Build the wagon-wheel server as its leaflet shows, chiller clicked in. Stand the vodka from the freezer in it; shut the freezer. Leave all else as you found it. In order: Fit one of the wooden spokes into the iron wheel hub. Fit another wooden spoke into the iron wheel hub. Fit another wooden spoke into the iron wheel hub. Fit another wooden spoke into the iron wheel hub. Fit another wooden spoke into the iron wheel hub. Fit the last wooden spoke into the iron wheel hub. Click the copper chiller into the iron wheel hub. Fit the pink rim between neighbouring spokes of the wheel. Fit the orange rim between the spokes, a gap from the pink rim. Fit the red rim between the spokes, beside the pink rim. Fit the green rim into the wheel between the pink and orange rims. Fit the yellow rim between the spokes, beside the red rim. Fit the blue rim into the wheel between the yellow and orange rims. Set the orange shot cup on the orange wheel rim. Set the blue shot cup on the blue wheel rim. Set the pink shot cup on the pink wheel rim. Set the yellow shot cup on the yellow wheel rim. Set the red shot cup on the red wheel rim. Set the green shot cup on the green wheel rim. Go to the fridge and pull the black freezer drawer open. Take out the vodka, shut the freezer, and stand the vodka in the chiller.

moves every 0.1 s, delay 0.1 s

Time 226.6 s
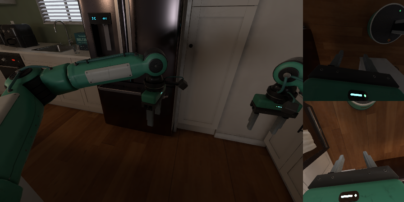C531 R598588343500600500405500531062e645556265 L504585355499600500461499408064e412544345 E517532

hold
hold
hold
hold
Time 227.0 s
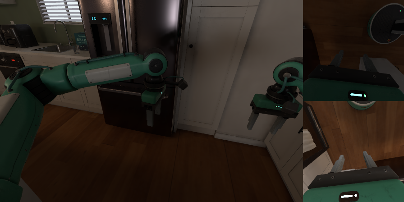C531 R598588343500600500405500531062e645556266 L504584355499600500461500408064e412545345 E517532

hold
hold
hold
hold
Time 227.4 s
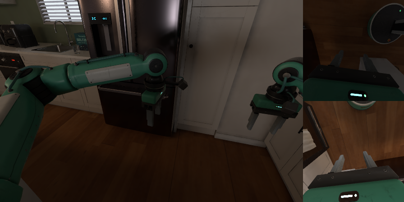C531 R598588343500600500405500531062e645556266 L504585355499600500461499408064e412545345 E517532

B503504498
B507509495
B512514492
B516518490
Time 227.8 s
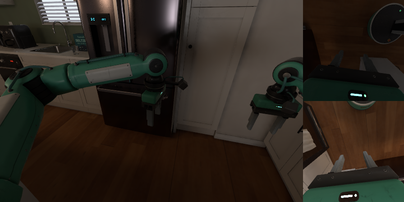C531 R598588343499600500405500531062e645556266 L504584355499600500461500408064e412545345 E517532

B520522487
B523527484
B527531482
B531536479
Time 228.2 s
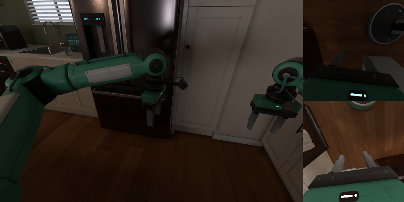C531 R598588343499600500405500531062e646556265 L504585355499600500461499408064e412545343 E517532

B535539477
B537542476
B540545474
B542547472
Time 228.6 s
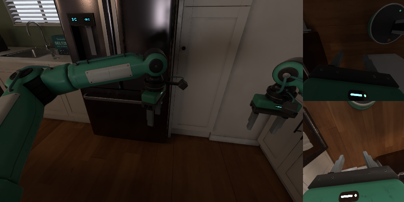C531 R598588343500600500405500531062e646556265 L504585355499600500461499408064e413545342 E517532

B544549471
B546551470
B548553469
B548554468
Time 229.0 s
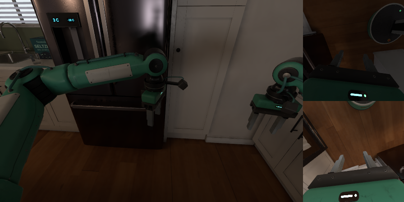C531 R598588343500600500405500531062e647556264 L504585355499600500461500408064e413545341 E517532

B548554468
B548554468
B549554468
B548553469
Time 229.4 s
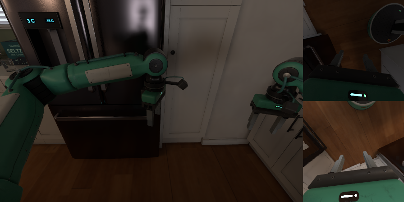C531 R599588343500600500405500531062e647556264 L504585355499600500461500408064e413545341 E517532

B547552470
B545551470
B543549471
B541546473
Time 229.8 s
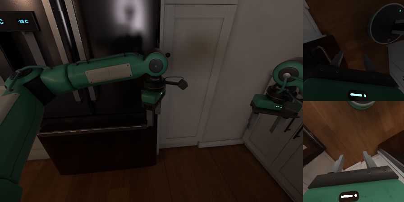C531 R599588343500600500405500531062e647556264 L504585355500600500461499408064e413545341 E517532

B539544475
B536540476
B532536478
B529533481
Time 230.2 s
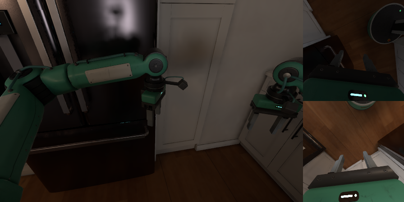C531 R599588343500600500405500531062e647556264 L504585355500600500461499408064e413545342 E517532

B525530483
B522525485
B518520488
B514516491
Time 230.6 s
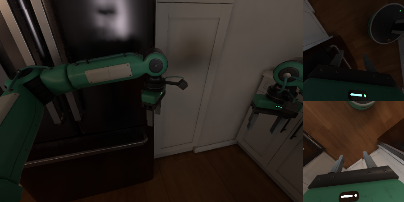C531 R599588343500600500405500531062e646556264 L504585355500600500461499408064e413545343 E517532

B509511494
B505506497
hold
hold
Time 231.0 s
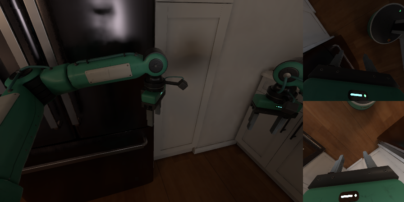C531 R598588343500600500405500531062e646556265 L504585355500600500461499408064e412545345 E517532

hold
hold
hold
hold
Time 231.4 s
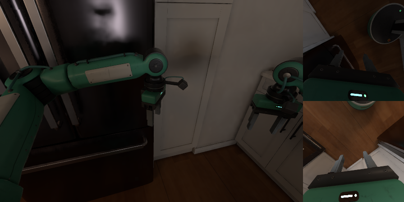C531 R598588343500600500405500531062e645556266 L504585355499600500461499408064e412545345 E517532

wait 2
R497500500500500501500
R491503502500501503500
R482508505500503506500e495504508
R472512508500505510500e495505508
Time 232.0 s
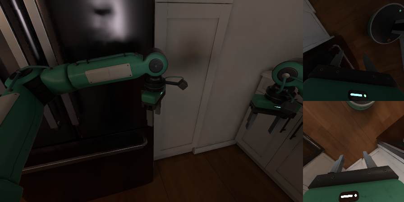C531 R597589344497600500405498531062e645557266 L504585355499600500461500408064e412545345 E517532

R462515510499507514500e493508511
R453517511498509518500e490513515
R443519512496512521500e488515517
R436517513494515524500e486516518 Le501500500
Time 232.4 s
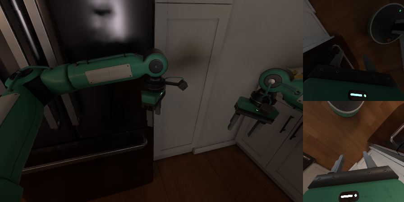C531 R581596348478597499411480541062e642561271 L504585355499600500461500408064e412545345 E517531

R428516514491518527500e484519519
R424513515488521530500e482522520
R422509517484524531500e480523520
R423506519479527532500e477527521
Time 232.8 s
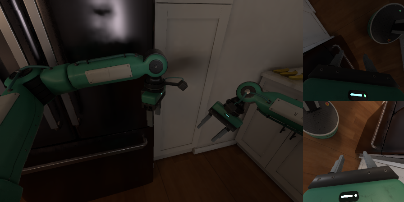C531 R551603355442581498438457566062e636568279 L504585355499600500461500408064e412544345 E517531

R426503522474529533500e475528520
R431502526470531533500e473530519
R438504530466532532500e472530517
R446508533463533531500e471534514
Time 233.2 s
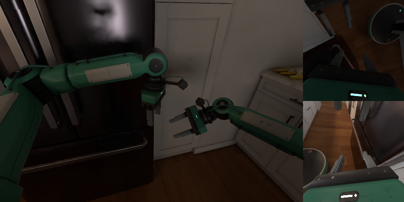C531 R520605365411546506492472596062e625578287 L504585355499600500461500408064e412544345 E517531

R454515535460533529500e469534513
R462522536458532528500e468532511
R470531535458532527500e468531509
R476539530458531524500e468531506
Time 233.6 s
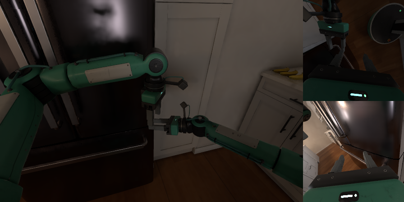C531 R499612381407516534537536586062e613591293 L504585355499600500461500408064e412544345 E517532

R481547524458530522500e468530504
R485551518461528520500
R488554511464526517500
R491553504466525514500
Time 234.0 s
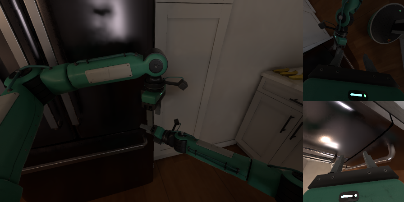C531 R490632392423517562541587528062e600603295 L504585355500600500461500408064e412544345 E517532

R493550497470522511500
R494546493474519509500
R495539491478517507500
R496531491483513505500e485508501
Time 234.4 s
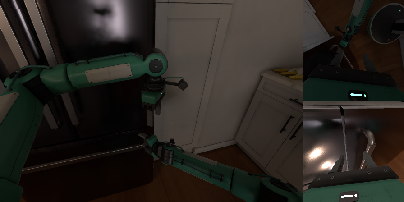C531 R487654392441535573524594474062e590612295 L504585355500600500461500408064e413544345 E517532

R497522492488509503500e489504502
R499514494492506502500e492502501
R499506496496503501500
R500500498
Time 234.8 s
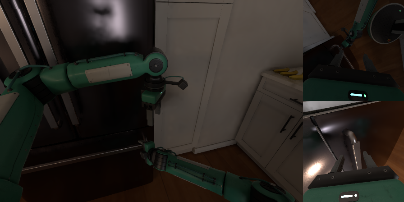C531 R485665389450547573513587453062e585614295 L504585355500600500461500408064e413544345 E517532

hold
hold
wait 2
R501498498
R502498498
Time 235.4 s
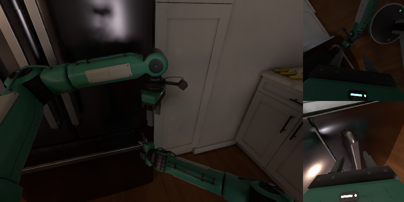C531 R485665389451548573513587452062e585614295 L504585355500600500461499408064e413544345 E517532

hold
hold
hold
R496503505
R492508511500501500500
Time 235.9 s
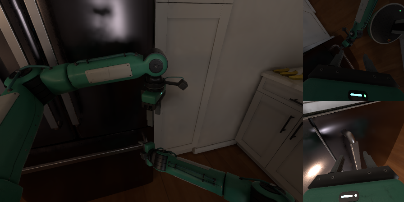C531 R485665388451548573513587452062e585614295 L504585355500600500461499408064e413544345 E517532

R490511514
R489512516
R489511515
R490509514
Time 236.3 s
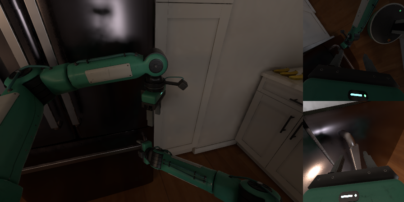C531 R481670395451548573512587452062e576615297 L504585355500600500461499408064e413544345 E517532

R492507512
R494505510
R497502505
hold
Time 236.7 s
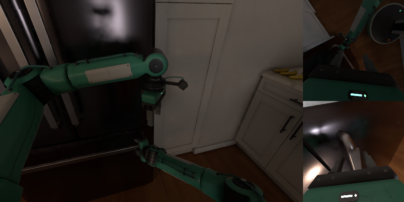C531 R477674400451548573512587452062e566614298 L504585355500600500461500408064e413544345 E517532

hold
R501499499500500501460
R500499499500500501460
R500499499500500500460
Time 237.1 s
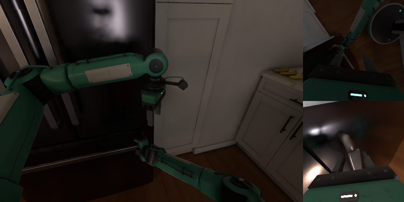C531 R477674401451547573512587451045e565614298 L504585355500600500461500408064e413544345 E517532

R499494500501500500464
R500493500
R501493495
R503493489
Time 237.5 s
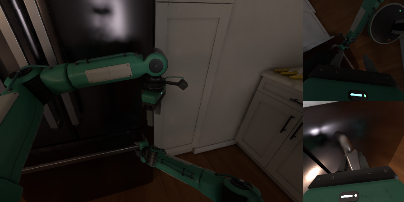C531 R477675400451548573512586451033e566615297 L504585355500600500461499408064e413544344 E517532

R504493483
R505493477
R507493468
R509493461
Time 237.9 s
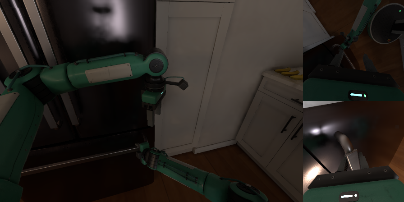C532 R479675394452548573512587451033e570617294 L504585354500600499461499408064e413544343 E517532

R510494457
R510494456
R511494453
R511494451e531512478
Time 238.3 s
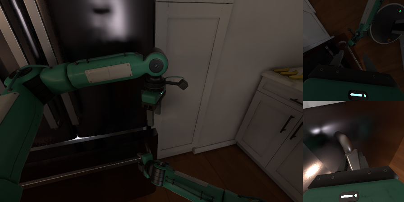C531 R484675376452548574512587452033e584626286 L504585354500600500461499408064e413544344 E517532

R512494449e530511477
R512494448e528511475
R511494448e526510474
R511494449e524508473
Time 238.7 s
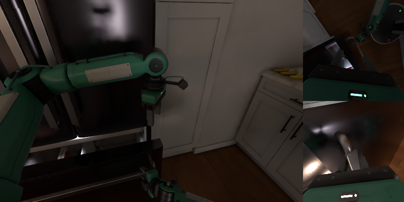C531 R489675355452548574512587452033e597633274 L504585355500600500461499408064e413544344 E517532

R511494449e523507472
R511494448e523507471
R511494447e522506470
R511494446e521505469
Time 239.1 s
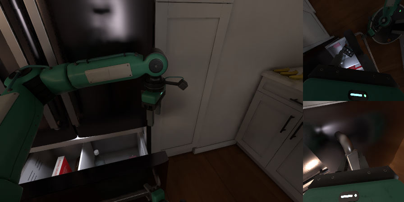C531 R495675333452547574512587452033e606638260 L504585355500600499461499408064e413544344 E517532

R511494446e521503468
R511494447e520502467
R511494448e519501467
R510494449e518499468
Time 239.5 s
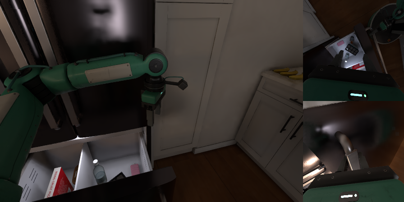C531 R501675312452547574512587453033e614641244 L504585355500600500461499408064e412544345 E517532

R509494455499499501500e515498471
R507494462e512497476
R504494473
R501494482
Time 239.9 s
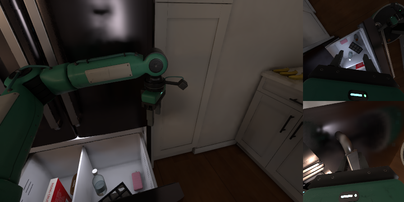C531 R505675294452547574512587453033e620641229 L504585355500600500461500408064e412544345 E517532

R499494491
hold
hold
hold
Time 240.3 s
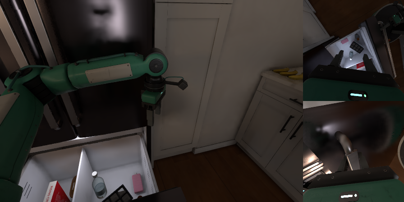C531 R506675291452547574512587453033e621641226 L504585355499600500461499408064e412544345 E517532

hold
hold
hold
hold
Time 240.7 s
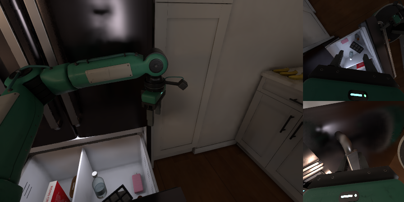C531 R506675291452547574513587453033e621641226 L504585355499600500461499408064e412544345 E517532

hold
hold
Le500495499
Le499483496
Le499472493
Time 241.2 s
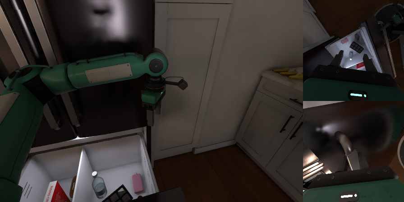C531 R506675291452547574513587453033e621641226 L504585355499600500461499408064e412543345 E517532

Le500465490
L500499498e501466489
Le503468489
Le505467488
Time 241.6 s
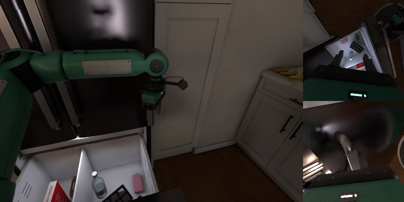C531 R506675291452547574513587453033e621641226 L504585355499600500461499408064e412529341 E517532

Le507467487
Le508468486
Le509472487
hold
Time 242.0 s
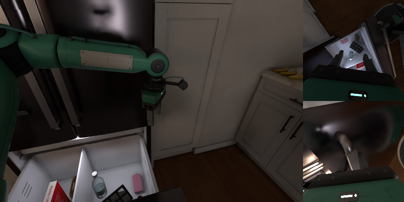C531 R506675291452547574513587453033e621641226 L504585355499600500461499408064e414515335 E517532

hold
L500499499
hold
hold
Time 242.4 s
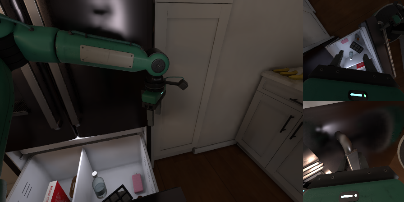C531 R506675291452547574513587452033e622641226 L504585355499600500461500408064e415511333 E517532

L495510497499500497500
L491522495498500494500
L486535494497499491500e475523504
L483545493496499489500e469529503
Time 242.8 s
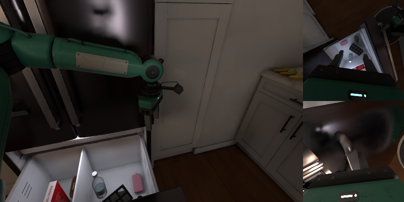C531 R506675291452547574513587452033e621641226 L502591354505600498461500408064e411515334 E517532

L480552492496499488500e464537501
L480554491495500487500e463542499
L480554491495500486500e466543497
L480554492495499487500
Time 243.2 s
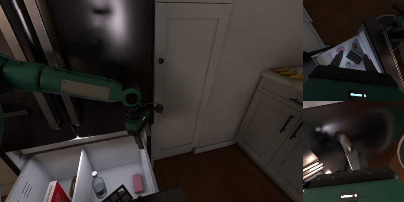C531 R506675291452547574513587452033e622640226 L494614351523597490462500408064e396529334 E517532

L481556492496499487500
L483556493496499488500
L485556493496499489500e483538494
L486556494496499489500e488535495
